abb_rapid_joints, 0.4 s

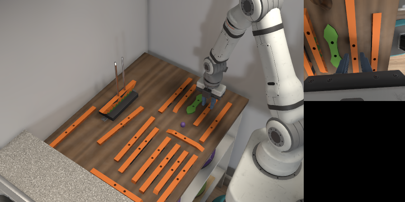R joints 32 32 132 0 17 -116, 386 -204 50, 0 0 -100, -99 11 0, 28. Torso joints 506. Base. Camera 106 820 1168, 32 -60 -73, -88 -48 0
MoveAbsJ [32.0,31.6,131.6,0.1,17.1,-116.1], vmax, fine, tool0;
g_MoveTo 27.8;
Set_torso [505.7];
Set_base [0.0,0.0,0.0];

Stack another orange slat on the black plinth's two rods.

MoveAbsJ [31.7,34.7,131.5,-0.2,14.1,-115.3], vmax, fine, tool0;
Set_base [0.1,0.0,0.0];
